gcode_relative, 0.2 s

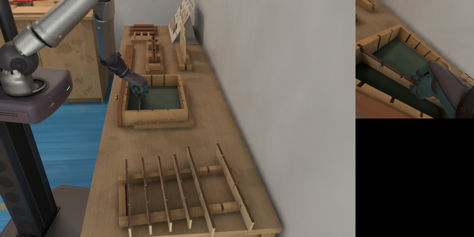R 362 343 45, 4 3 -100, 98 21 4, 1, tips 15 36 124, 23 52 126, 6 52 125, -9 40 60, -19 37 58. Base. Camera 669 -797 724, -9 82 -57, 99 13 2

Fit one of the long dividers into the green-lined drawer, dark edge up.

G91 G1 X0.0 Y0.0 Z0.0 A0.0 B0.0 C0.0 S0.0
M100 (thumb) -1.8 -14.5 5.5
M100 (index) 1.7 7.6 3.3
M100 (middle) 0.3 5.7 2.9
M100 (little) -0.6 -0.9 0.7
